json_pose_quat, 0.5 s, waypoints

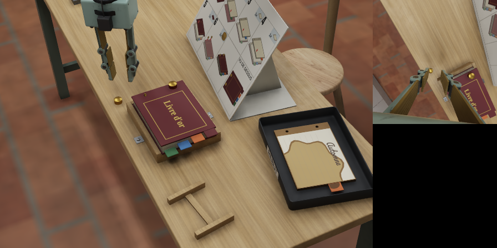R 907 -542 103, -1 1 -100, -81 59 1, 42. Camera 1245 753 1130, -27 -68 -68, -91 41 -5
{"arm": {"position": [0.907, -0.542, 0.103], "rotation": [0.003, 0.452, -0.892, -0.005], "gripper": 0.042}}

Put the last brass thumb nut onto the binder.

{"arm": {"position": [0.929, -0.541, 0.055], "rotation": [-0.001, 0.561, -0.828, 0.000]}}
